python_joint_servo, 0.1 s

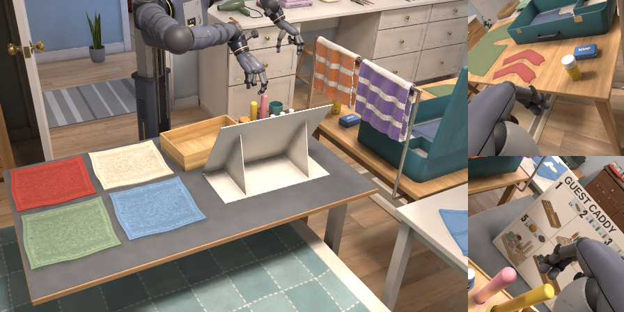R joints 93 38 -102 128 48 -92 108, 476 -125 234, 4 -1 -100, 96 -27 4, 48, tips 15 15 124, 23 79 125, 7 79 125, -10 40 66, -21 39 60. L joints 22 105 -46 138 40 -38 83, 399 351 217, 8 -16 -98, -98 -18 -5, 78, tips 15 0 124, 24 -93 126, 6 -93 125, -10 -40 66, -21 -39 59. Torso joints 764. Base. Camera 1239 -1654 1004, -41 74 -53, 87 50 3
right.servo_j([1.631, 0.670, -1.780, 2.228, 0.845, -1.604, 1.878])
right.gripper.move(0.048)
right.move_thumb(0.015, 0.015, 0.124)
right.move_index(0.023, 0.079, 0.125)
right.move_middle(0.007, 0.079, 0.125)
right.move_ring(-0.010, 0.040, 0.066)
right.move_little(-0.021, 0.039, 0.060)
left.servo_j([0.384, 1.838, -0.797, 2.414, 0.698, -0.668, 1.442])
left.gripper.move(0.078)
left.move_thumb(0.015, 0.000, 0.124)
left.move_index(0.024, -0.093, 0.126)
left.move_middle(0.006, -0.093, 0.125)
left.move_ring(-0.010, -0.040, 0.066)
left.move_little(-0.021, -0.039, 0.059)
torso.move(0.764)
base.move(0.000, 0.000, 0.000)

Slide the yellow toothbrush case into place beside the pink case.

right.servo_j([1.614, 0.733, -1.770, 2.221, 0.827, -1.586, 1.839])
right.move_little(-0.021, 0.039, 0.059)
left.servo_j([0.384, 1.841, -0.794, 2.414, 0.703, -0.667, 1.440])
torso.move(0.763)
